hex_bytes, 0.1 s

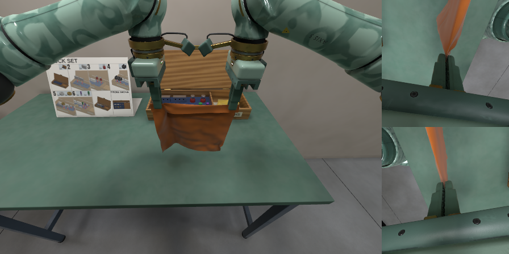R 112 210 315, -1 100 1, -1 -1 100, 2. L -90 209 320, -1 100 -1, 1 -1 -100, 3. Base. Head 0 43. Camera 1342, 0 68 73, 100 0 0

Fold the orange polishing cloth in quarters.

800800800800800800FD6800800800800800800FC1800800800800800
